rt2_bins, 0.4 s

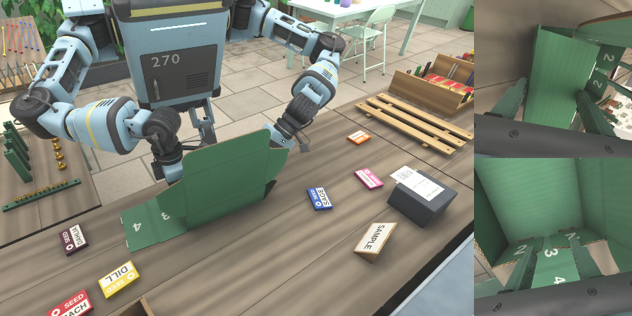R 528 -144 80, 8 0 -100, 99 6 8, 48. L 504 100 77, 5 -68 -73, 5 -73 68, 70. Base. Camera 1037 -188 634, -69 29 -66, 39 92 0

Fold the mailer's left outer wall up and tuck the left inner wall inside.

0 128 128 128 128 128 128 140 130 108 129 179 115 135 139 128 128 128
